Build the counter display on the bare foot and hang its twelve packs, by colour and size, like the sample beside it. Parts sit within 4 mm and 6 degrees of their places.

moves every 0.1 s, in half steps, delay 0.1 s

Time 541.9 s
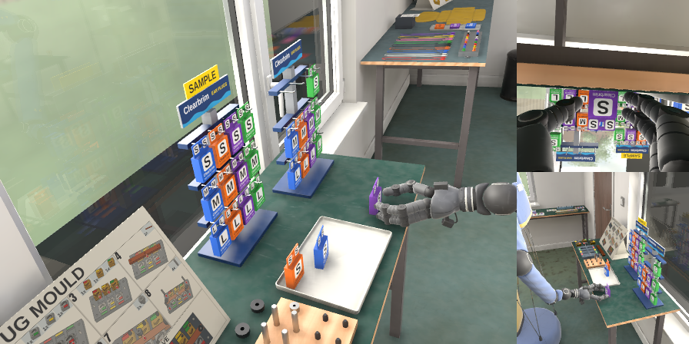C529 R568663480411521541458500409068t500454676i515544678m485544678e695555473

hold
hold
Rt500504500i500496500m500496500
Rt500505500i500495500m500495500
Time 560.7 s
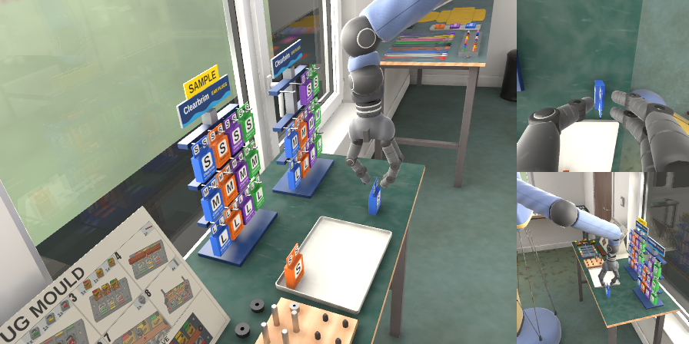C529 R563643483508599493587490452035t500470677i515528678m485528678e646502497

R536494481491534539500
R539500482489538543500
R536502481489540543500
R535504480488540545500
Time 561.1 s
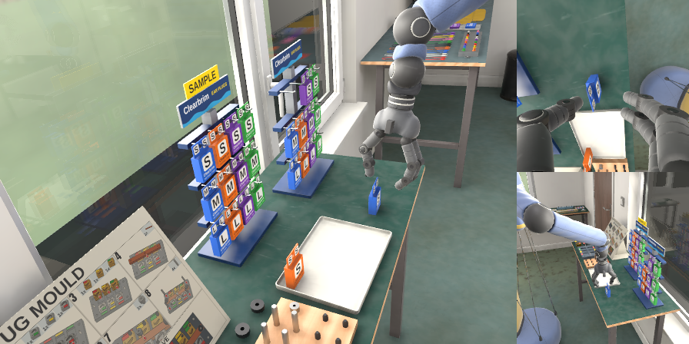C529 R569642480478597488572508431067t500454677i515544678m485543678e676501498

R533508481490540547500
R532514482490542547500
R527522483490542547500
R525528487490540547500
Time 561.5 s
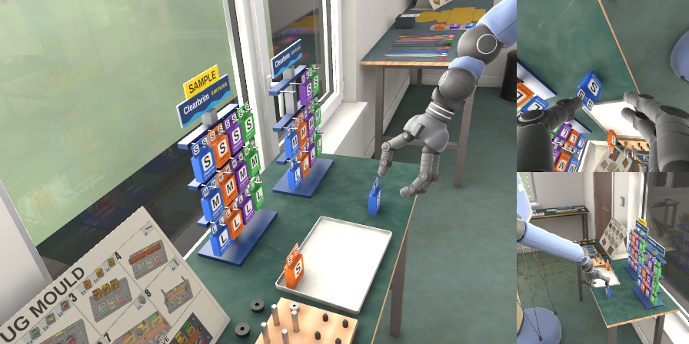C529 R575645476446584493543520412068t500454677i515545678m485544678e704504491

R522530489490540547500e537540476
R516532491491542546500e512554482
R507532493491542546500
R499536496491542546500
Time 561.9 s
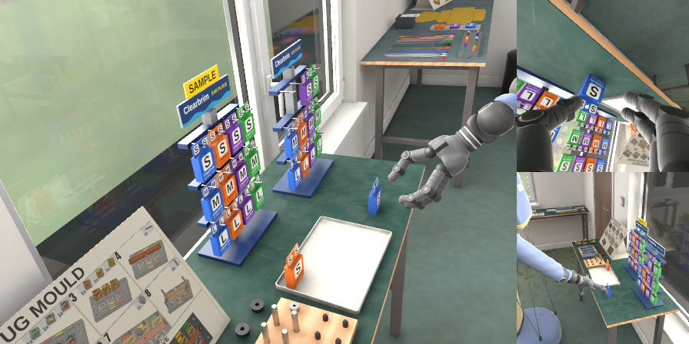C529 R578651475422563508508521403068t500454677i515545678m485544678e713512486

R494538499492542547500
R490538500492542547500
R489536498493542545500
R490532497494538539500
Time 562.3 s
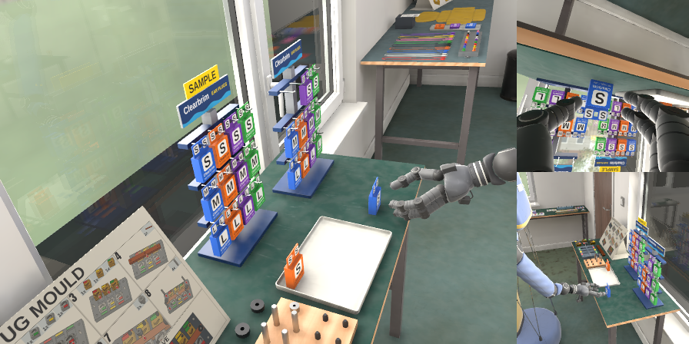C529 R576658477411536529473510404068t500454677i515545678m485544678e707534481

R492526496495532534500e458610452
R495514496498520521500
hold
hold
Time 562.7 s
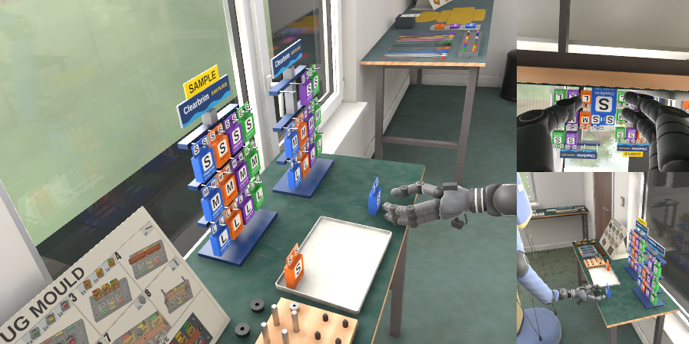C529 R574663477413521544455500411068t500454677i515545678m485544678e700555472

hold
hold
hold
hold
R480496507500496500500
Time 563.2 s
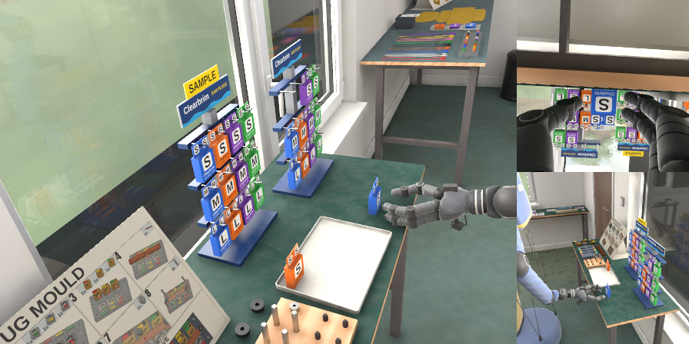C529 R574663477413520544455500411068t500454677i515545678m485544678e699556471

R462496515500492500500
R457496519
R463496514
R480496507
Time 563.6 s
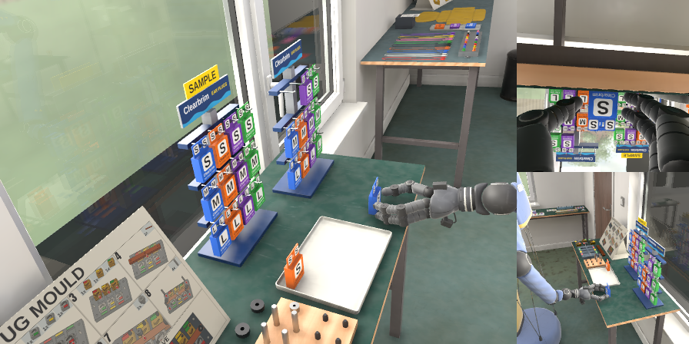C529 R568663480411520541458500409068t500454677i515545678m485544678e696556473

R494496499
hold
Rt500504500i500496500m500495500
Rt500505500i500495500
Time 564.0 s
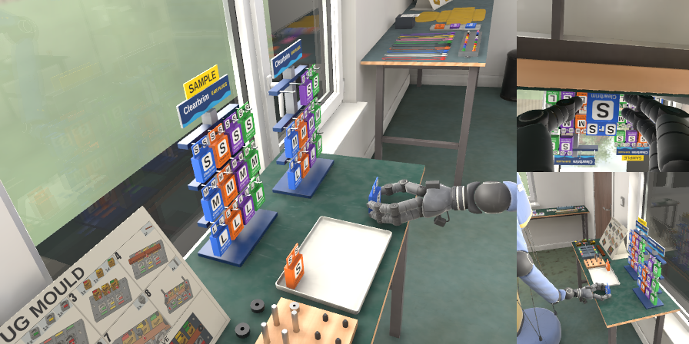C529 R565663481411520541458500409068t500454677i515545678m485544678e695556473

Rt500505500i500495500m500495500
Rt500505500i500495500m500494500
Rt500505500i500494500m500494500
Rt500505500i500494500m500494500
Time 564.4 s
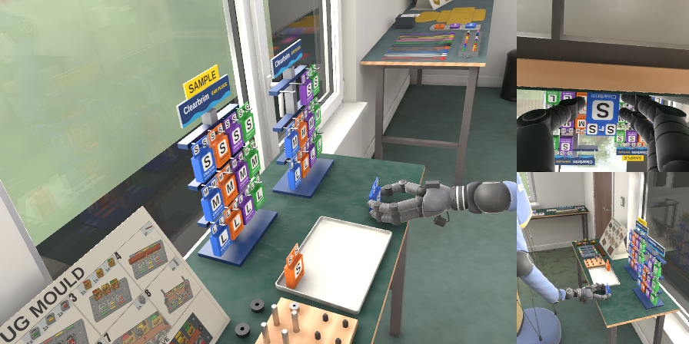C529 R565663481411521541458500409057t500459677i515540678m485538678e695556473

Rt500506500i500494500m500494500
Rt500501499i500499499m500499499
Rt500504499i500497499m500497499
Rt500507498i500495498m500494498
R497492500t500510498i500494499m500493499
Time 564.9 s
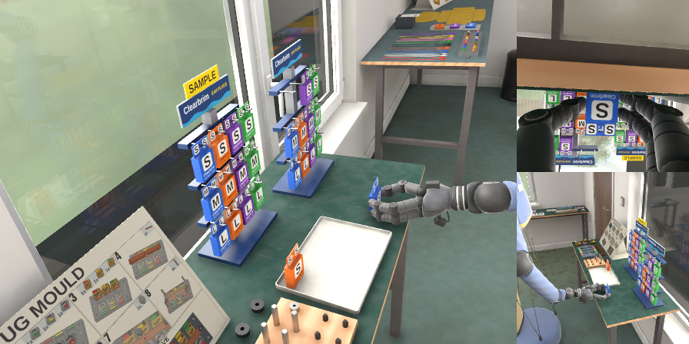C529 R565663481411521541458500409051t500462677i515535678m485535678e695556473

R489464505499500496500t500509498e504468519
R477432512497500492500m500493499e512440533
R462414523493500487500i500494499e516422540
R448408527494500485500e514418539
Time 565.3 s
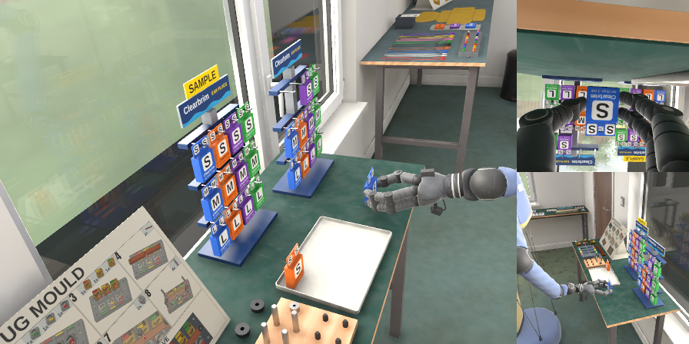C529 R561654483412525541457500409049t500463676i515535678m485534678e696549476

R443404531493500483500e513416538
R443404531492500481500e510418535
R445402533491502484500e505422531
R445404533491500484500
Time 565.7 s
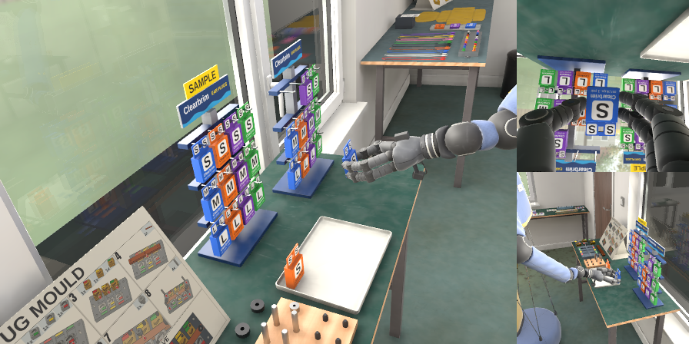C529 R549634491417538541456501410049t500463676i515535678m485534678e698532484

R443406531492500481500
R445404533492500481500
R443404531492500481500
R446408531492502481500
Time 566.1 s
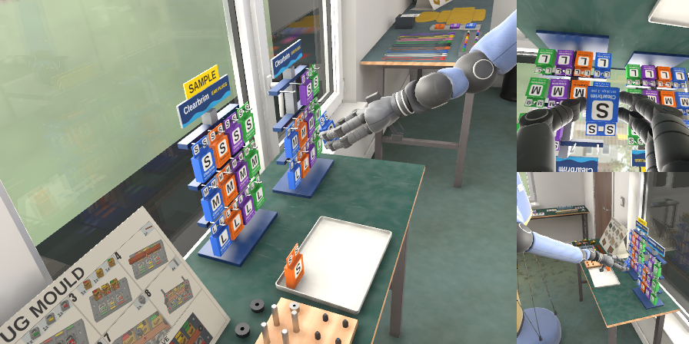C529 R537614498423550539455501411049t500463676i515535678m485534678e698518490

R454420526492502486500
R464436519493500487500e472464515
R480464510
hold
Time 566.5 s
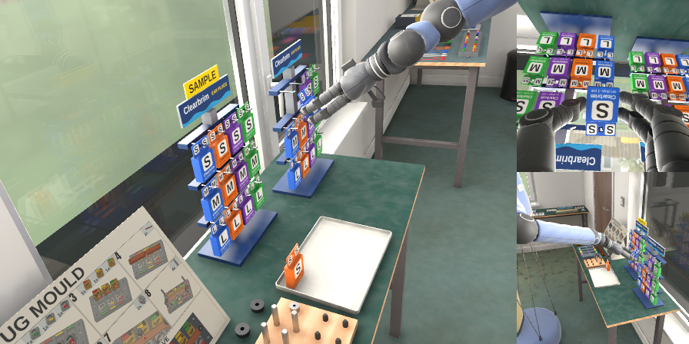C529 R527599504428558538454501411049t500463676i515535678m485534678e693509493

R502498496
hold
hold
hold
hold
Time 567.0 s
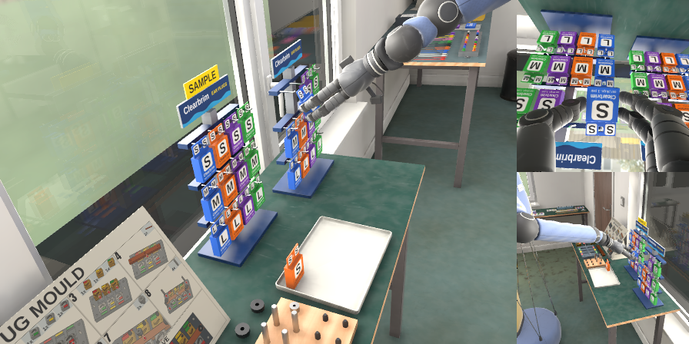C529 R527599504428559537454501411049t500463676i515535678m485534678e692508494

hold
R484498502504496512500
R471498508509492526500
R473502510511494529500
R478504511512498526500
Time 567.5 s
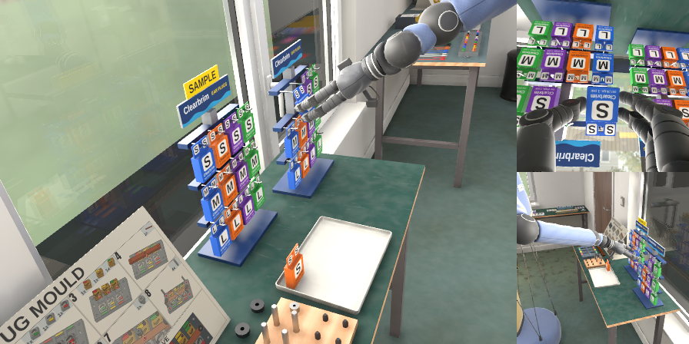C529 R524599505423552536457499410049t500463676i515535678m485534678e692511493

R479508508511498522500
R480508507511500519500
R481506508510500517500
R480502507509500516500
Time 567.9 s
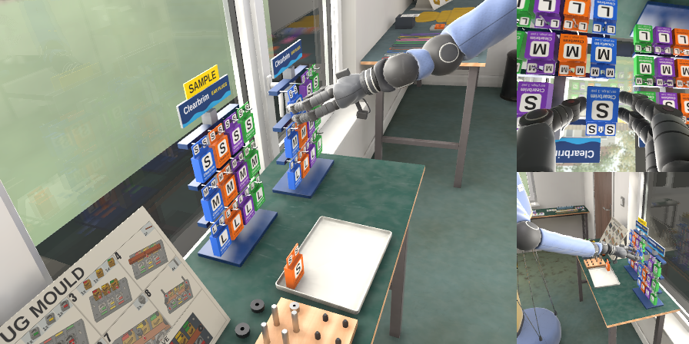C529 R519601508415536538459499409049t500463676i515535678m485534678e689519492

R481500508508500514500e476522498
R482498506507502513500
R490498503
R499498498502500503500
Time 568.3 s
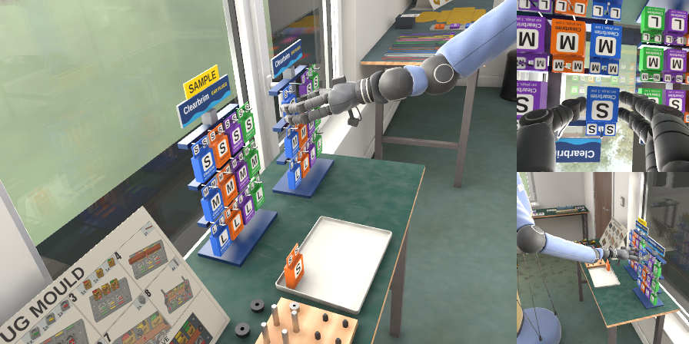C529 R514601510412525540459500409049t500463676i515535678m485534678e684524491

hold
hold
hold
hold
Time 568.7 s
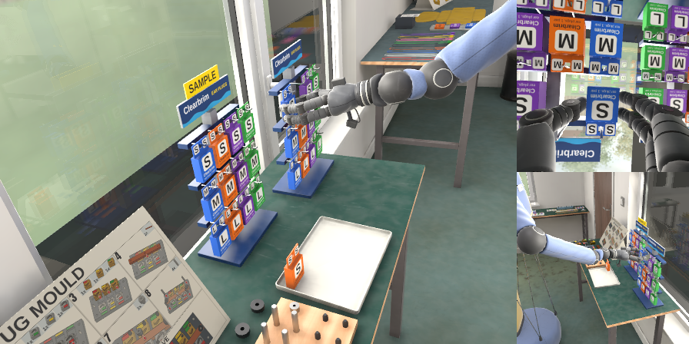C529 R514601510411524540459500409049t500463676i515535678m485534678e684525491

hold
R499500498501502502500
R499502498502502503500
R499502496
R501498494501500502500t500506499i500496499m500495499
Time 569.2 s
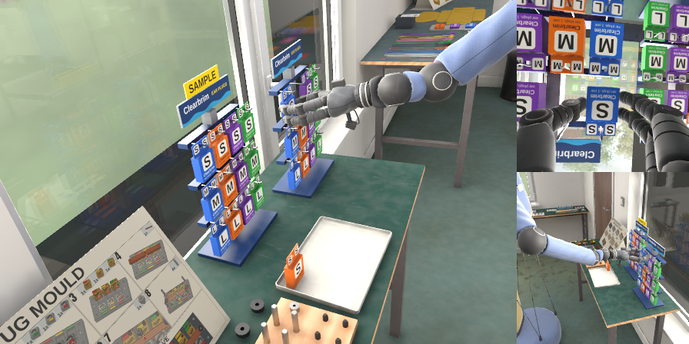C529 R514602510412523541458500409049t500463676i515535678m485534678e683526490

R500496497t500502500i500499500m500498500
Rt500499500i500501500m500501500
R500496497t500498500i500502500m500502500
Rt500497500i500503500m500503500
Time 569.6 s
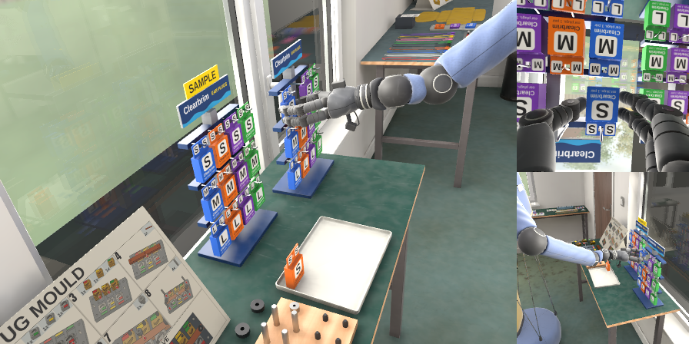C529 R514602510411522541458500409051t500462677i515536678m485535679e683526490

Rt500496500i500504500m500504500
Ri500504500m500505500
hold
Rm500502500
